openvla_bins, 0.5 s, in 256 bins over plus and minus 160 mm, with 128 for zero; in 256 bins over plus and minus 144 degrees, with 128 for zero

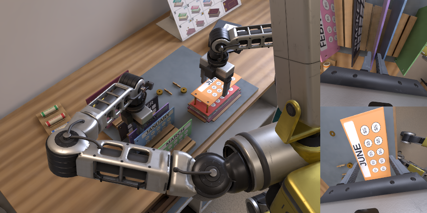R 194 -73 1150, 5 64 77, 71 52 -47, 85. L -73 74 1054, 4 64 77, 71 52 -47, 15. Base. Camera 956, -5 -64 -77

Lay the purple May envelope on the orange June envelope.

128 129 129 128 128 128 174 128 128 128 128 128 128 0 128 128 128
